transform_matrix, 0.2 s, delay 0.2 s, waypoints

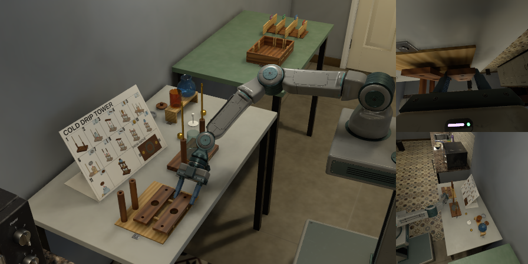R 625 446 36, 6 78 -62, -100 8 0, 56. Base. Camera 90 1550 1167, 33 -76 -56, -92 -39 -1
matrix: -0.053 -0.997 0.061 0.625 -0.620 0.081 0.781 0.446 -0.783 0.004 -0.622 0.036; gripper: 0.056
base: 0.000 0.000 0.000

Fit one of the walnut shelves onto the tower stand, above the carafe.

matrix: -0.054 -0.996 0.067 0.629 -0.623 0.086 0.778 0.437 -0.781 0.000 -0.625 0.106; gripper: 0.044
